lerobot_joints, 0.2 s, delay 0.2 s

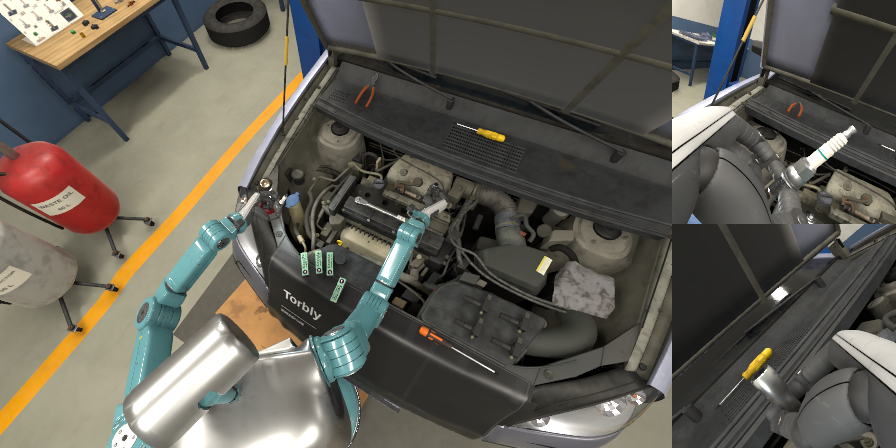R joints 28 23 49 81 -16 -26 101, 477 -769 1028, 92 -39 -9, -39 -92 0, 0, tips 10 45 122, 17 49 123, 6 44 67. L joints 82 -3 -60 76 58 -44 77, 535 -234 1168, -20 -86 -46, -96 26 -6, 2, tips 18 -34 106, 19 -57 108, 7 -45 63. Torso joints 303. Base. Camera -35 -241 2006, 46 -13 -88, -38 -92 -7
{"right_j1.pos": 27.5, "right_j2.pos": 23.4, "right_j3.pos": 49.1, "right_j4.pos": 80.7, "right_j5.pos": -15.8, "right_j6.pos": -26.1, "right_j7.pos": 100.9, "right_grip.pos": 0, "right_thumb_x.pos": 10.0, "right_thumb_y.pos": 45.1, "right_thumb_z.pos": 121.5, "right_index_x.pos": 17.2, "right_index_y.pos": 49.4, "right_index_z.pos": 123.3, "right_middle_x.pos": 6.1, "right_middle_y.pos": 44.5, "right_middle_z.pos": 67.0, "left_j1.pos": 82.0, "left_j2.pos": -2.9, "left_j3.pos": -60.3, "left_j4.pos": 75.6, "left_j5.pos": 58.2, "left_j6.pos": -43.8, "left_j7.pos": 76.5, "left_grip.pos": 2, "left_thumb_x.pos": 17.8, "left_thumb_y.pos": -34.1, "left_thumb_z.pos": 106.1, "left_index_x.pos": 18.7, "left_index_y.pos": -56.9, "left_index_z.pos": 107.5, "left_middle_x.pos": 6.6, "left_middle_y.pos": -44.6, "left_middle_z.pos": 63.2, "t1.pos": 303.0, "forward.pos": 0.0, "left.pos": 0.0, "turn_left.pos": 0.0}

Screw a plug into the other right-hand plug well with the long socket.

{"right_j1.pos": 27.6, "right_j2.pos": 23.8, "right_j3.pos": 48.8, "right_j4.pos": 81.7, "right_j5.pos": -15.4, "right_j6.pos": -27.3, "right_j7.pos": 100.6, "right_grip.pos": 0, "right_thumb_x.pos": 20.4, "right_thumb_y.pos": 76.7, "right_thumb_z.pos": 103.5, "right_index_x.pos": 24.1, "right_index_y.pos": 18.8, "right_index_z.pos": 104.1, "right_middle_x.pos": 6.1, "right_middle_y.pos": 45.5, "right_middle_z.pos": 62.7, "left_j1.pos": 82.0, "left_j2.pos": -2.7, "left_j3.pos": -60.2, "left_j4.pos": 75.9, "left_j5.pos": 58.1, "left_j6.pos": -43.9, "left_j7.pos": 76.7, "left_grip.pos": 0, "left_thumb_x.pos": 18.5, "left_thumb_y.pos": -40.5, "left_thumb_z.pos": 103.0, "left_index_x.pos": 19.6, "left_index_y.pos": -50.8, "left_index_z.pos": 104.5, "left_middle_x.pos": 6.6, "left_middle_y.pos": -44.7, "left_middle_z.pos": 63.2, "t1.pos": 303.1, "forward.pos": 0.0, "left.pos": 0.0, "turn_left.pos": 0.0}
